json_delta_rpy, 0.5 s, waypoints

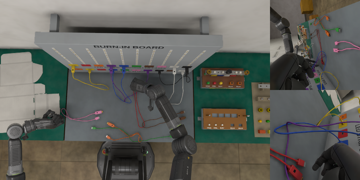R 592 -83 53, 37 -3 -93, 9 100 0, 19, tips 15 22 124, 15 69 125, 6 44 74, -10 40 66, -21 39 59. L 411 355 163, 73 -34 -59, 42 91 0, 16, tips 17 -25 106, 17 -69 108, 6 -43 74, -10 -40 66, -21 -39 60. Base. Camera 402 -62 1275, 13 -1 -99, 1 -100 1

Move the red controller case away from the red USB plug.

{"right": {"position": {"x": -0.4, "y": -0.3, "z": -15.5}, "rotation": {"roll": 0.0, "pitch": -0.1, "yaw": 0.0}, "grip": 0.10, "thumb": {"thumb_x": 0.0, "thumb_y": 6.8, "thumb_z": 0.3}, "index": {"index_x": 0.1, "index_y": -4.2, "index_z": -0.1}, "middle": {"middle_x": 0.3, "middle_y": 0.0, "middle_z": 0.5}, "ring": {"ring_x": -0.5, "ring_y": 0.1, "ring_z": 0.3}, "little": {"little_x": 0.2, "little_y": -0.5, "little_z": 0.5}}, "left": {"position": {"x": 0.1, "y": 0.2, "z": -0.1}, "thumb": {"thumb_x": 0.1, "thumb_y": 0.2, "thumb_z": -0.3}, "index": {"index_x": -0.3, "index_y": 0.4, "index_z": -0.2}, "middle": {"middle_x": 0.0, "middle_y": 0.0, "middle_z": 0.1}, "ring": {"ring_x": -0.1, "ring_y": 0.0, "ring_z": 0.1}, "little": {"little_x": 0.3, "little_y": 0.0, "little_z": 0.5}}}
